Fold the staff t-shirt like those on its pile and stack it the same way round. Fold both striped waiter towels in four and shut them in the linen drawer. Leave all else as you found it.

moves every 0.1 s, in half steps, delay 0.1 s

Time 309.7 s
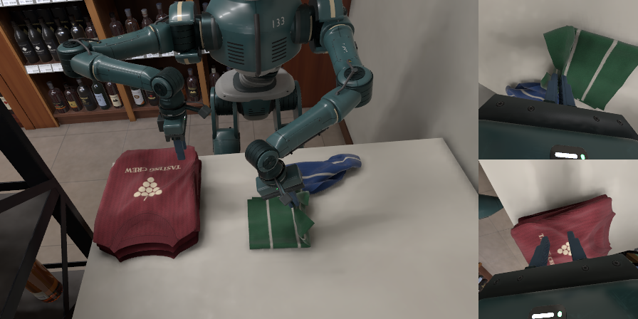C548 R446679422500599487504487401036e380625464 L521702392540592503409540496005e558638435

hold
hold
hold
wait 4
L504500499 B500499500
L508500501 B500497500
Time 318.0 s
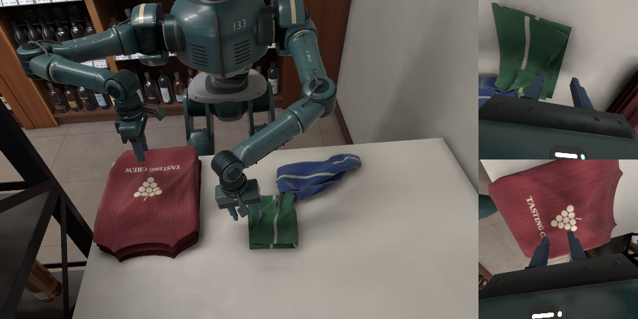C548 R418679422500599487504487401036e352625464 L490712391515599501401515496047e541644435

L530482493499500510500
L536488493501500511492
L540498494501500511500
L539502496499500510492
L539504496499500510500
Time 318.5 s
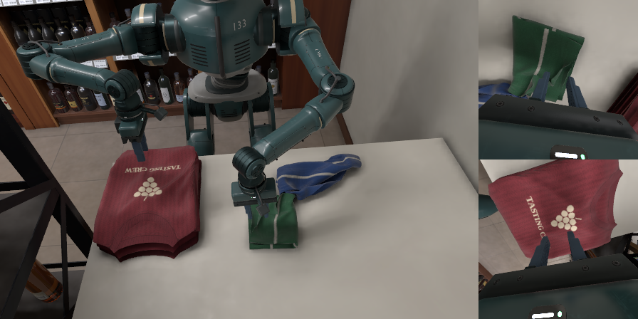C548 R418679422500599487504487401036e352625464 L500710389506600500400506496025e553644438

L539508496499500510492
L537514495499500508500
L528524498501500504493
L516534501
L510534501500500500497
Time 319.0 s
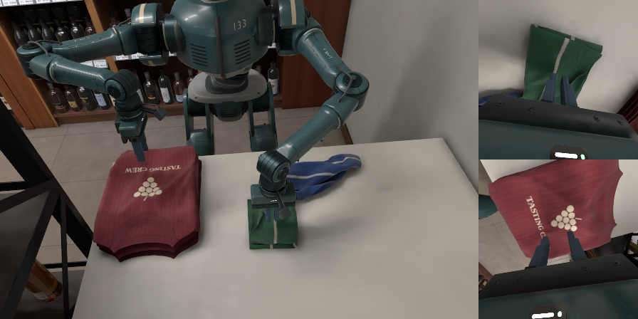C548 R418679422500599487504487401036e352625464 L508715389500600500400500496010e560647441

L508524502
L504512501
hold
hold
hold
L498500506
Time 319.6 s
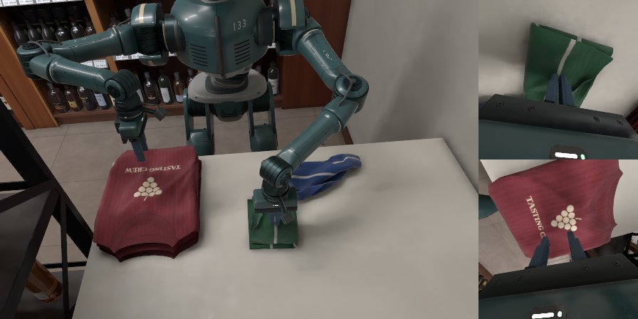C548 R418679422500599487504487401036e352625464 L509719389500600500400500496005e561648441

L496500513
L493500521
L492500525
L489500528
L487500527
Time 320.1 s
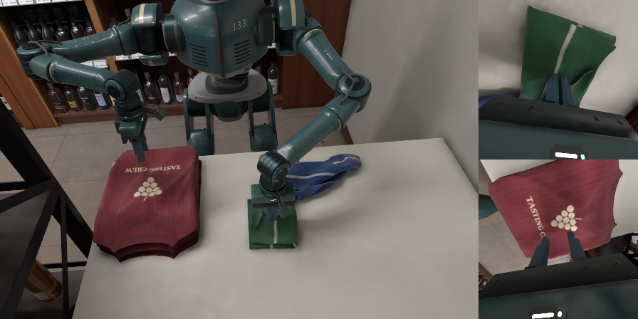C548 R418679422500599487504487401036e352625464 L507719394500600500400500496005e563648442

L487498527
L487498527
L485498527
L483498526502500501497
L483498526
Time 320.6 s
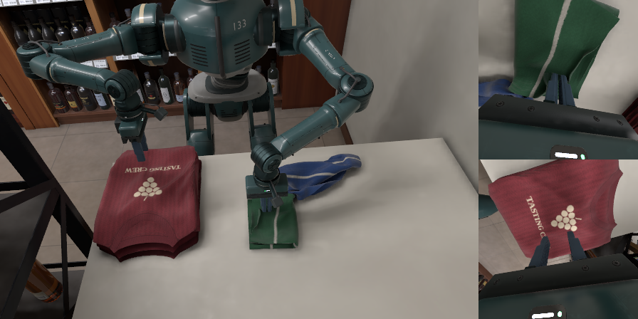C548 R418679422500599487504487401036e352625464 L503718402500600500400500496002e564649443

L483500526500500500505
L483500526
L482500524
L480500523
L482500524500500500497
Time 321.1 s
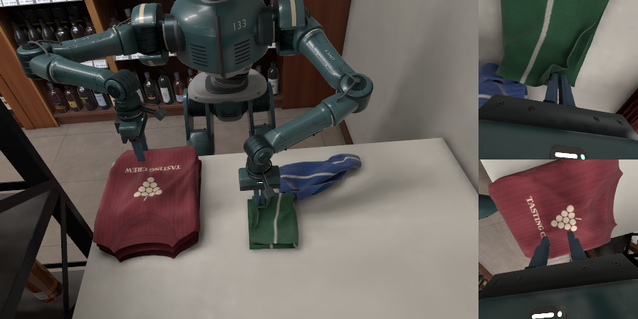C548 R418679422500599487504487401036e352625464 L498718409500600500400500496005e564649443

L486498519
L489498513
L494500506502500501507
hold
L500500500
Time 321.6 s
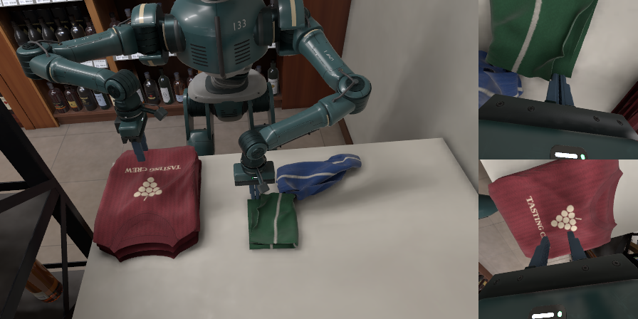C548 R418679422500599487504487401036e352625464 L496718412500600501400500496004e563649443

hold
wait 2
L491488510498500499540
L486472519498500499540
L496446520498496499540
L518428516500490500540
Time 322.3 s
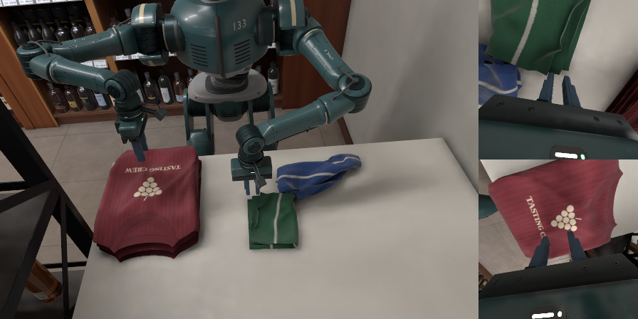C548 R418679422500599487504487401036e352625464 L494711415500600499400500495027e564647442

L543434518500486500533
L562450522500482500500
L576468524502478501500e565476540
L581478524502478501500
L584482525500478500500
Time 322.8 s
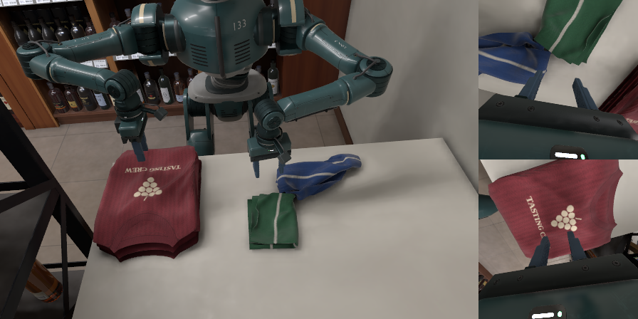C548 R418679422500599487504487401036e352625464 L511699420500600500403500477060e580640451

L584482525500478500500
L584482525501478498500
L584484525501476498500
L584488525502476501500
L586496527502478501500
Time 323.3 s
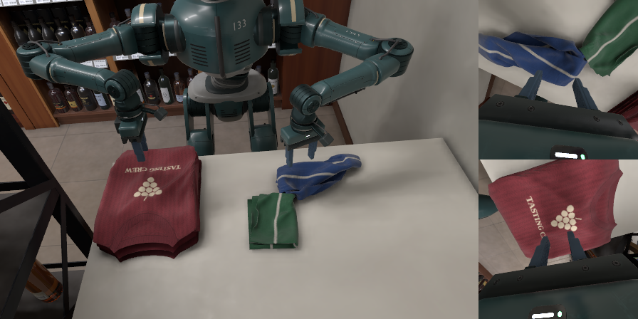C548 R418679422500599487504487401036e352625464 L534694427500600500410500457060e596637470

L586504527500480500500
L584512527500482500500
L582516526501482498500
L581518528501482498500
L583518529500482500500
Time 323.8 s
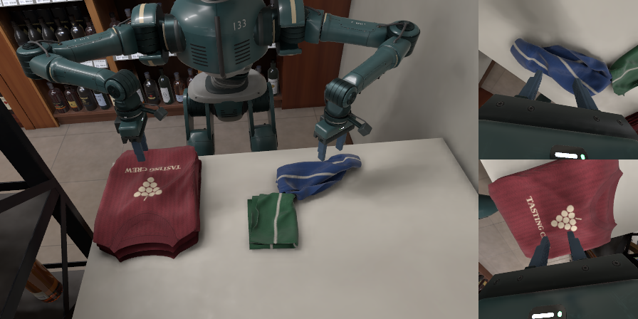C548 R418679422500599487504487401036e352625464 L559698435500600500420500440060e606637491

L581518528500482500500
L565514521500486500500
L546510515500490500500
L525506508
hold
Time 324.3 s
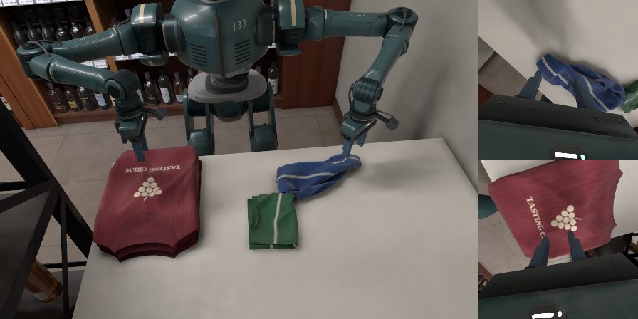C548 R418679422500599487504487401036e352625464 L572701439500600499426499432060e608635505

hold
hold
hold
L497502501501506498492
L497506501501514498500
L497510503500522500492
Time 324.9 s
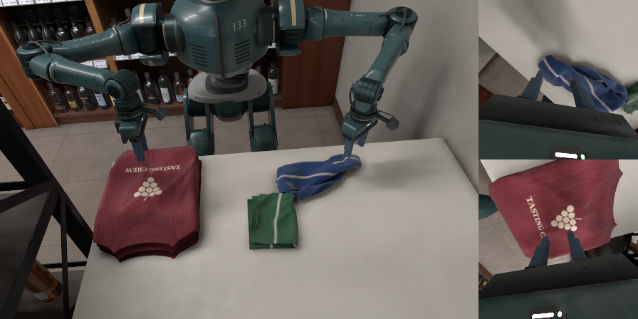C548 R418679422500599487504487401036e352625464 L572701440501600500423500436052e608635505

L496512505500528500500
L496512507500530500493
L494512506502530501500
L494512506502530501500
L494512505500530500500
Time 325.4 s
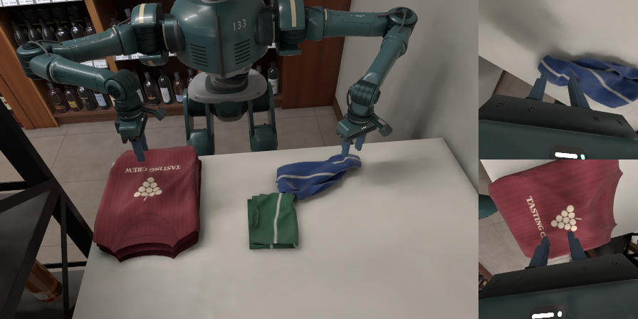C548 R418679422500599487504487401036e352625464 L571704441500600500409500460040e608636505

L496512505500530500500
L496514507500530500500
L494514506500530500500
L494516505501528498500
L497528503500522500500
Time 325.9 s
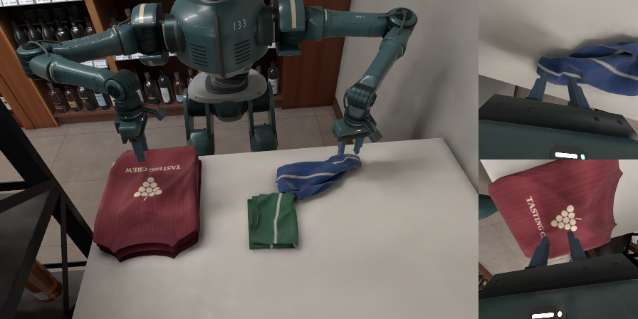C548 R418679422500599487504487401036e352625464 L569709443501600500401501489040e608636504

L499542502500516500500
L499540502500510500500
L497528501500506500500
L498514499
hold
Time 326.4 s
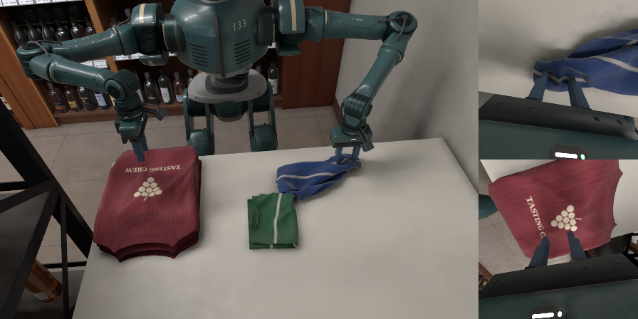C548 R418679422500599487504487401036e352625464 L569717443500600500400500496040e608638503

hold
hold
L500498500500500500492
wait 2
L502500501500500500492
hold
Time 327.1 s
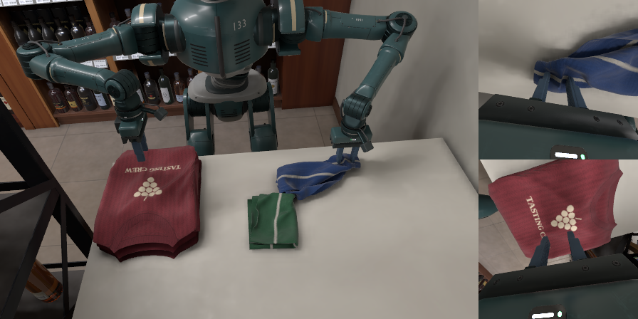C548 R418679422500599487504487401036e352625464 L569716443500600500400500496028e608638503

L500500500500500500492
hold
L500500500500500500493
hold
L500502500500500500497
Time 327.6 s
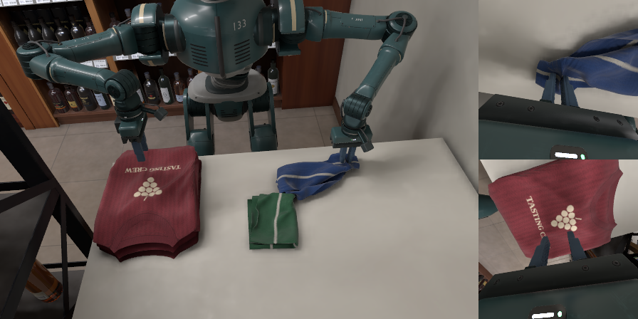C548 R418679422500599487504487401036e352625464 L569716443500600500400500496008e608638503

hold
L500500500500500500497
hold
hold
hold
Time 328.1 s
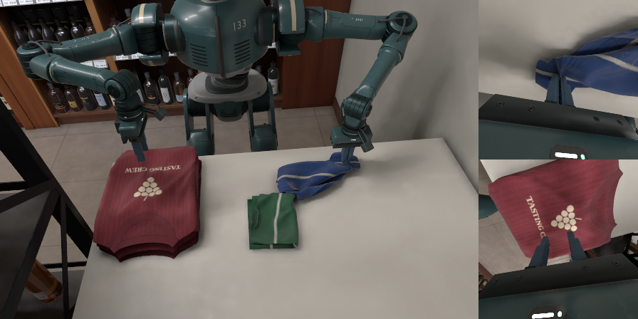C548 R418679422500599487504487401036e352625464 L569717443500600500400500496002e608638503

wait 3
L499484497500498500500
L495466496500496500500
L490446497500494500500
L488434498499492502500
L483430495500486506500
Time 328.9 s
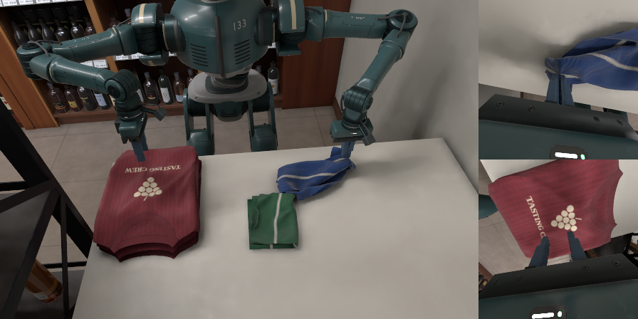C548 R418679422500599487504487401036e352625464 L567706442500600500400500491002e608636504

L475432492501478511500
L469432492500474513500
L467432492500474515500
L465432491499472516500
L465432491499472516500
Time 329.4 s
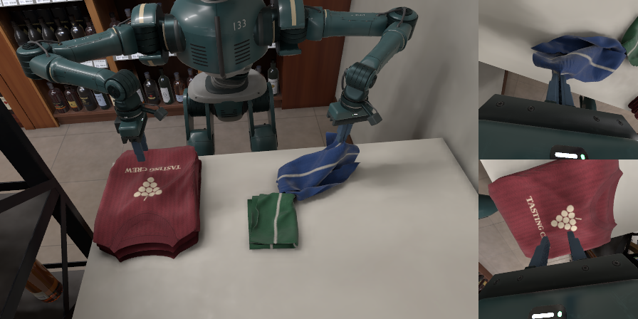C548 R418679422500599487504487401036e352625464 L559687440488599498406488468002e608634503

Re502500501 L463434490501472515500e498486487
L460438487501472517500
L458446487501472517500
L457454489501472517500
L456458486501472517500
